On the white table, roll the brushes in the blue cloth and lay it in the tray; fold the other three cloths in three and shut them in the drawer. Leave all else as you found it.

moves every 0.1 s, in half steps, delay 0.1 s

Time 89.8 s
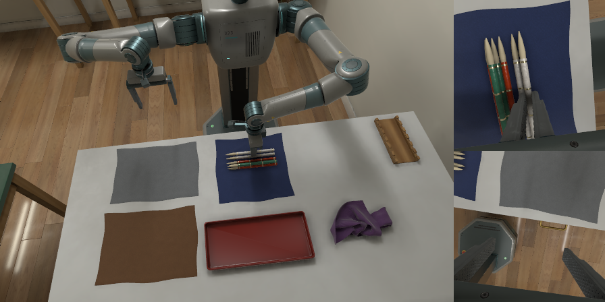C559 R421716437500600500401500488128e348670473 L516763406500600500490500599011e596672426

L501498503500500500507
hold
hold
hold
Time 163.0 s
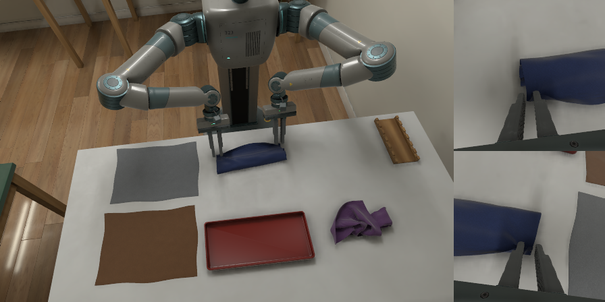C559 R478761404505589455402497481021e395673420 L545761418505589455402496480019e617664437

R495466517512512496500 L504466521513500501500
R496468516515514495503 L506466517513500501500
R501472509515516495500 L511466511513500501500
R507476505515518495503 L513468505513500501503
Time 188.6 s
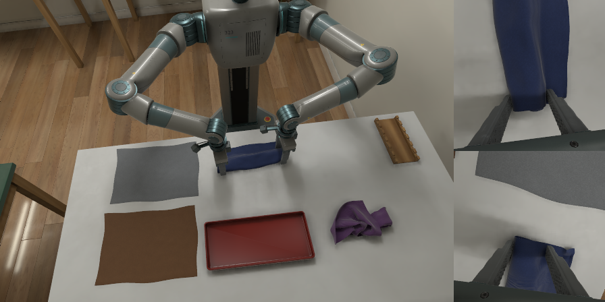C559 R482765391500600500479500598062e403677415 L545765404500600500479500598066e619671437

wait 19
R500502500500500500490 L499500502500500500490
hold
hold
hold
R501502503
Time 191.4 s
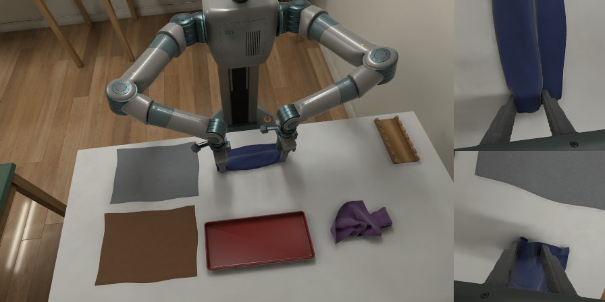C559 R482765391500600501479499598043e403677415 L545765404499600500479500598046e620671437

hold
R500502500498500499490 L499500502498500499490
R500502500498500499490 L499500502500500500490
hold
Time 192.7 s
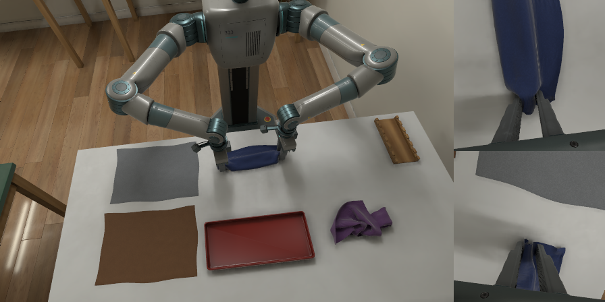C559 R482765391500600500479500598016e404677415 L545765404500600499479501598018e620671437

hold
hold
R499502502498500499493 L499498502500500500491
L499498502500500500491
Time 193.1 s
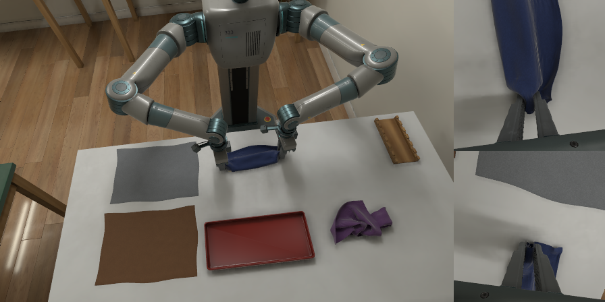C559 R482765391500600500479500598016e404677415 L545765404499600500479500598009e620671437

hold
R499504502500500500500
hold
R499504502500500500495
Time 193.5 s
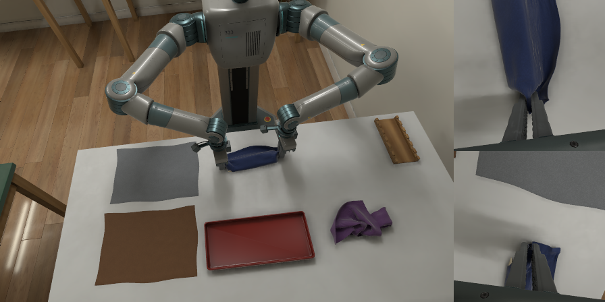C559 R482765391500600500479500598009e403677415 L545765404499600500479500598009e620671437

R499504502500500500495
hold
hold
hold
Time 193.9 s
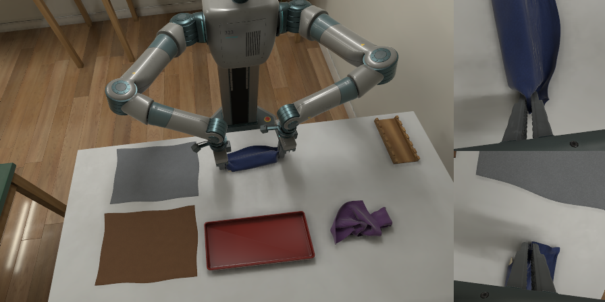C559 R483765391501600500479500598007e403677415 L545765404499600500479500598009e620671437

hold
hold
hold
hold
hold
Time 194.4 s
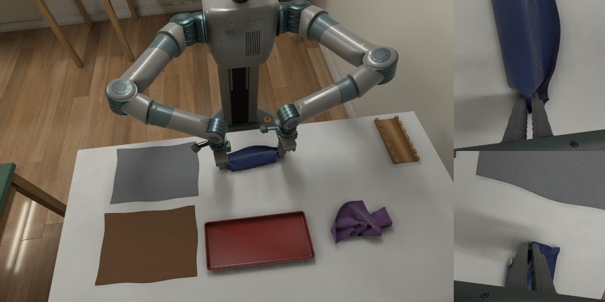C559 R483765391501600500479500598007e403677415 L545765404499600500479500598009e620671437

hold
hold
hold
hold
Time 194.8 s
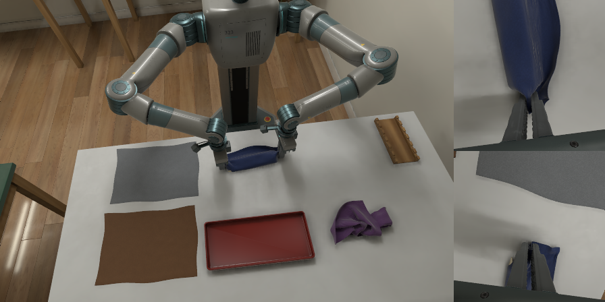C559 R483765391501600500479500598007e403677416 L545765404499600500479500598009e620671437

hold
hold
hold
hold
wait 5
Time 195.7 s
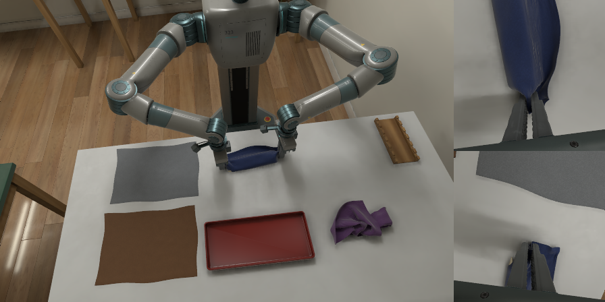C559 R483765391501600500479500598007e403677416 L545765404499600500479500598009e620671437

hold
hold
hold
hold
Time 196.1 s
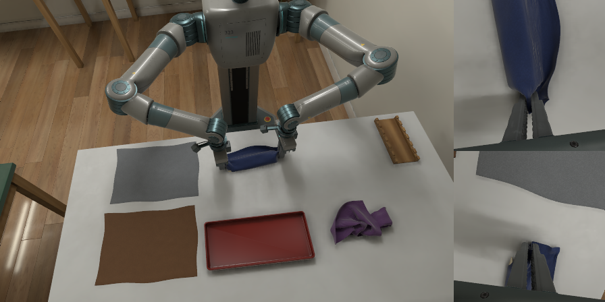C559 R483765391501600500479500598007e403677416 L545765404499600500479500598009e620671437

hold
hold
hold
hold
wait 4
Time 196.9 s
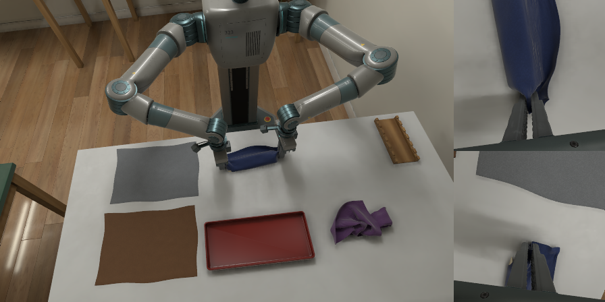C559 R483765391501600500479500598007e403677416 L545765404499600500479500598009e620671437

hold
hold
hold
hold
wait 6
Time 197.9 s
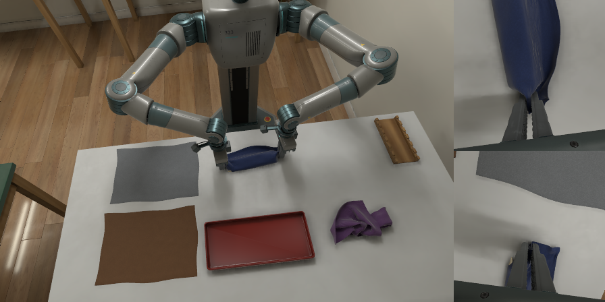C559 R483765391501600500479500598007e403677416 L545765404499600500479500598009e620671437

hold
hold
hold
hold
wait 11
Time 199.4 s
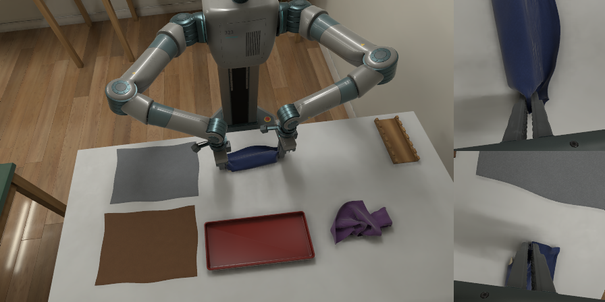C559 R483765391501600500479500598007e403677416 L545765404499600500479500598009e620671437

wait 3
R499502502
R499498502 L502494501
R497496501 L502492501
R497492501 L502488501
R497488503500502500500 L501488503
R499486504 L501486503500502500500
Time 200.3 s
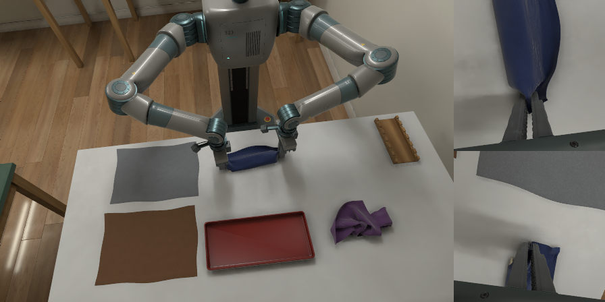C559 R482765391500600500479500598007e403677416 L546764404499600500479500598009e620671437

R499484502 L501484503
R499484502e504486500 L501484503
R499480502500502500500e502484501 L499482502500502500500
R497478501 L498480499
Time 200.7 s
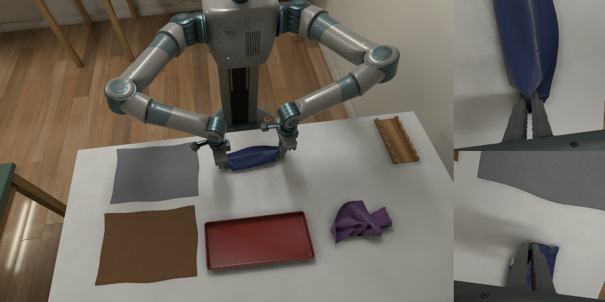C559 R482763391500600500480500598007e403675416 L546762404499600500480500598009e620669438

R498472499500504500500 L497474497500504500500
R496470499 L499470493
R494466498499506502500 L498466488500504500500e490482498
R493464497 L497464486500504500500e488480497
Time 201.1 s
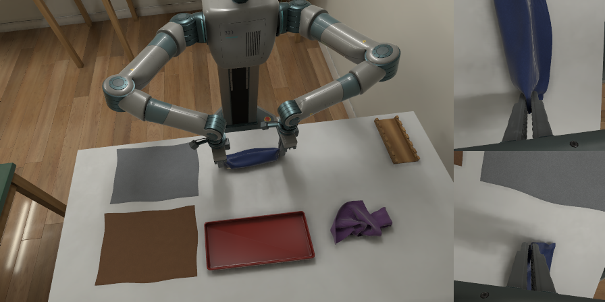C559 R482759391501600500482500598007e402672417 L545758403500600500482500598009e620667438

R491462494500506500500 L496462483500506500500
R491462494 L496462483
R493462495500506500500 L496462483500506500500
R493464495 L496462483
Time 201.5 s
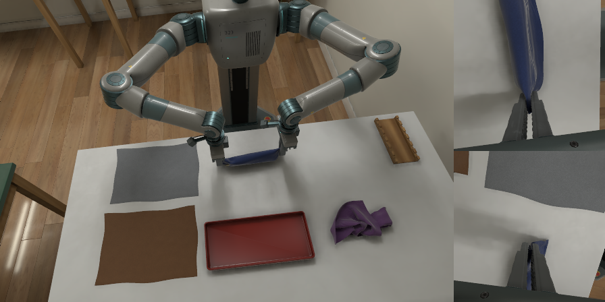C559 R480753390500600500484500599007e401669418 L545753400499600500484500599009e619664438

R493464495499504502500 L497464486498506499500
R493468495500504500500 L496468488
R494474498500504500500 L498474488
R496480499 L497478490500502500500
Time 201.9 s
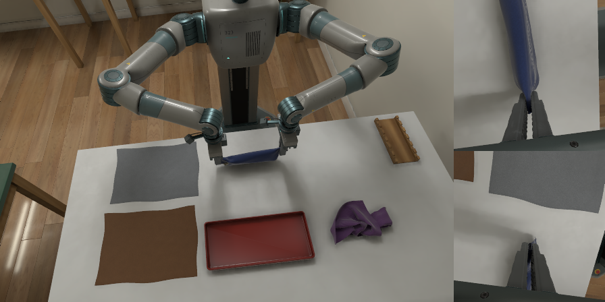C559 R479748389500600500487500599007e400667418 L544748398500600500487500599009e618662438

R498486499
hold
hold
hold
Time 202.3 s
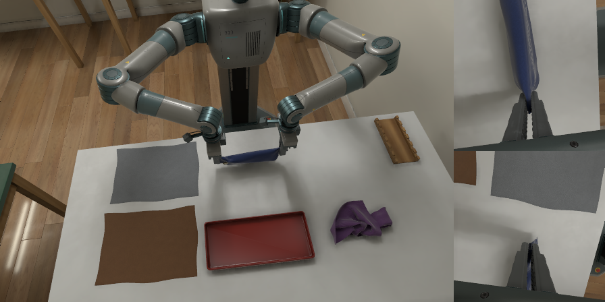C559 R479746388500600500488500599007e400666418 L544746396500600500488500599009e617661437

hold
hold
hold
R503498503
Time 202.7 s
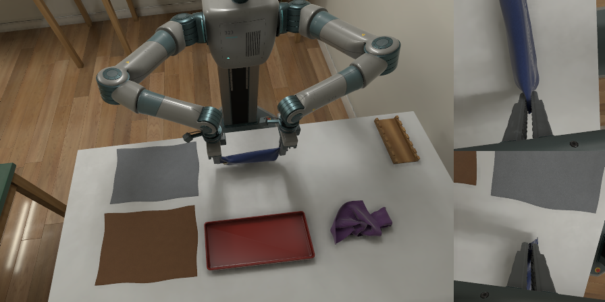C559 R479746388500600500488500599007e400666418 L544746396500600500488500599009e617661437

hold
hold
hold
hold
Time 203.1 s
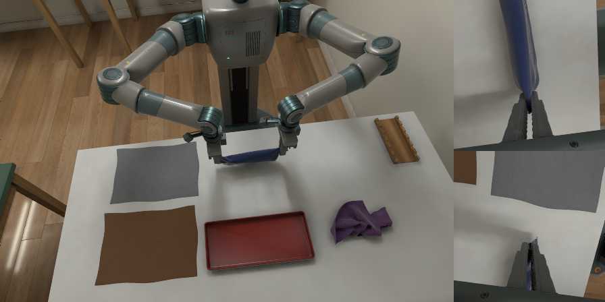C559 R479746388500600500488500599007e401666418 L544746396500600500488500599009e617661437

hold
hold
hold
hold
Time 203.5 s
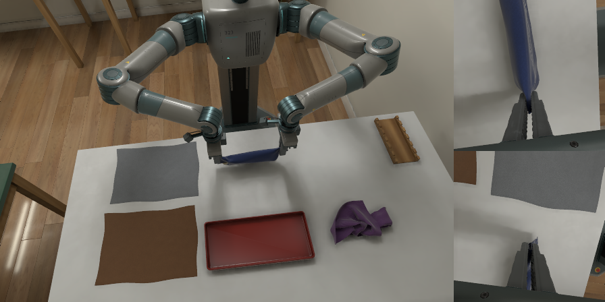C559 R479746388500600500488500599007e401666418 L544746396500600500488500599009e617661437

hold
hold
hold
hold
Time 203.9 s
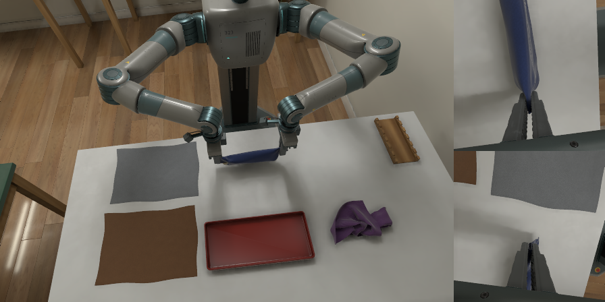C559 R479746388500600500488500599007e401666418 L544746396500600500488500599009e617661437

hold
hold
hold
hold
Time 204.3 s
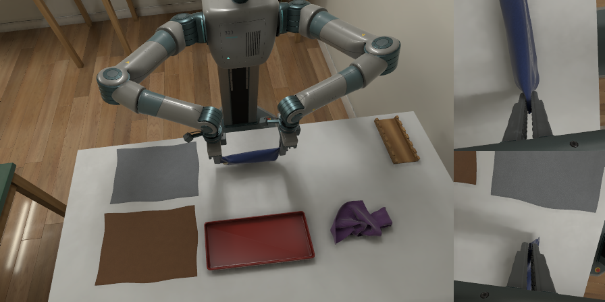C559 R479746388500600500488500599007e401666418 L544746396500600500488500599009e617661437

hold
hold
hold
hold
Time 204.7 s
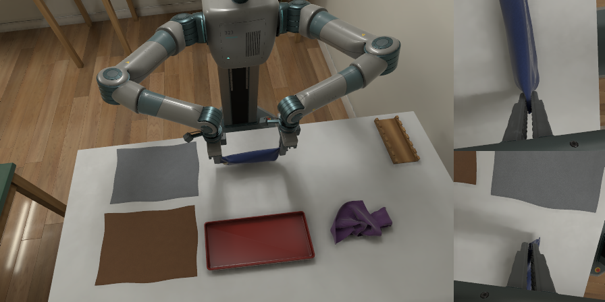C559 R479746388500600500488500599007e401666418 L544746396500600500488500599009e617661437

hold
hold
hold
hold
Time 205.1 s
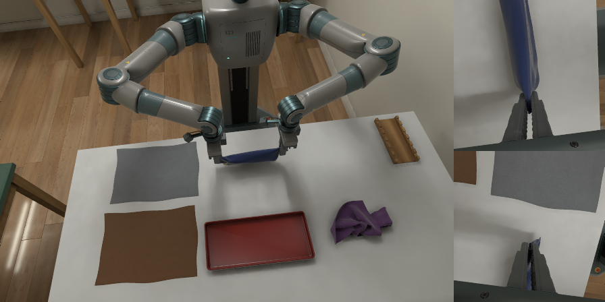C559 R479746388500600500488500599007e401666418 L544746396500600500488500599009e617661437

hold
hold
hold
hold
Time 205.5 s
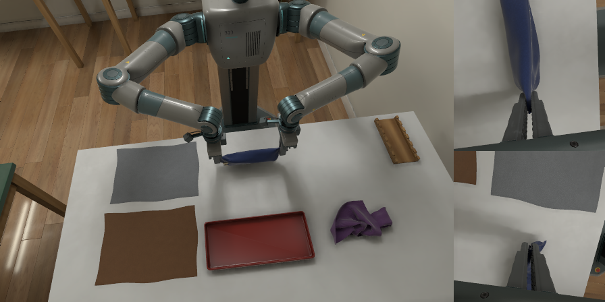C559 R479746388500600500488500599007e401666418 L544746396500600500488500599009e617661437

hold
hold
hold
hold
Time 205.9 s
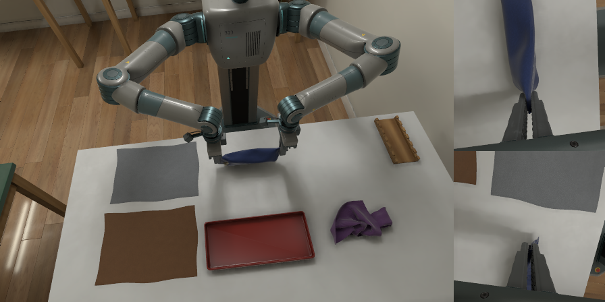C559 R479746388500600500488500599007e401666418 L544746396500600500488500599009e617661437

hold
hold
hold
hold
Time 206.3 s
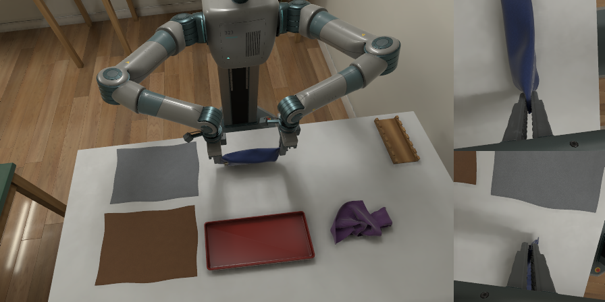C559 R479746388500600500488500599007e401666418 L544746396500600500488500599009e617661437

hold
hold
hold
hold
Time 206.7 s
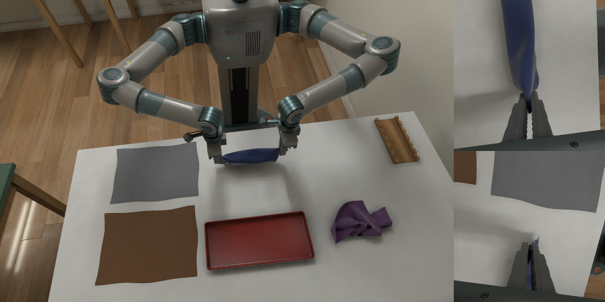C559 R479746388500600500488500599007e401666418 L544746396500600500488500599009e617661437

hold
R500490496 L500490496
R498482488 L498482488
R496472479 L497472480
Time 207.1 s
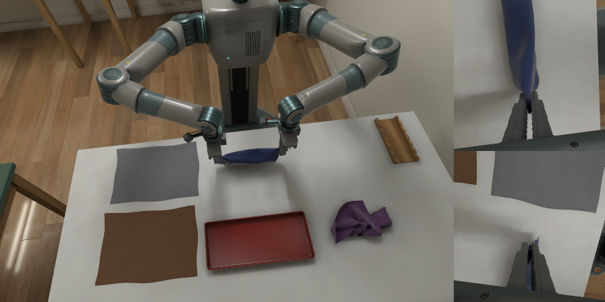C559 R479745387500600500488500599007e401666418 L544745396500600500488500599009e617661437

R495468474 L495468474
R495466470 L495466470
R494466472 L494466472e479484494
R495468474 L495468474
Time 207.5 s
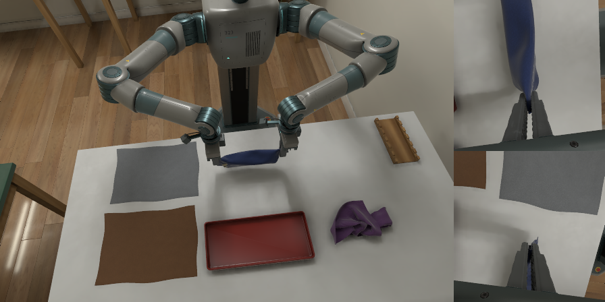C559 R478740383500600500488500599007e401664418 L543740391500600500488500599009e614659436

R496474479 L497474480
R496482488 L498482488
hold
R500494500
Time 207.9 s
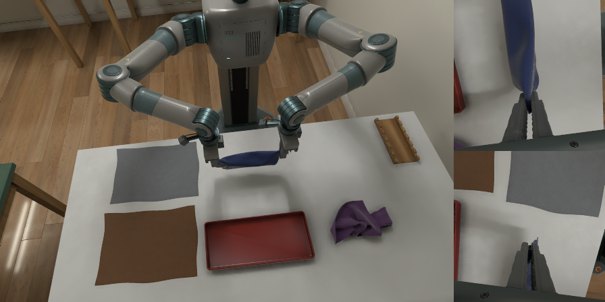C559 R478737380500600500488500599007e402663418 L543737388500600500488500599009e612657436

hold
hold
hold
B502500500
